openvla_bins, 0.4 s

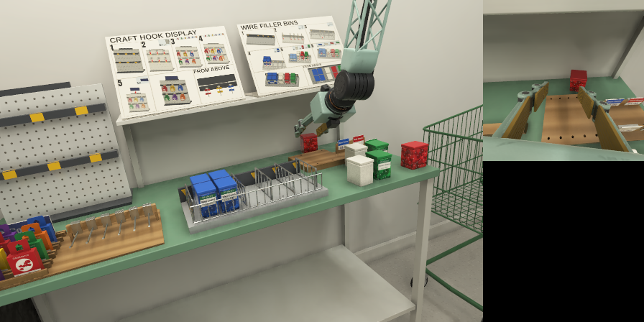R 271 -118 1165, -16 30 94, 98 -5 19, 82. Base. Camera 425, -12 -94 -32

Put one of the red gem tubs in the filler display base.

150 126 174 156 140 116 118 128 128 128
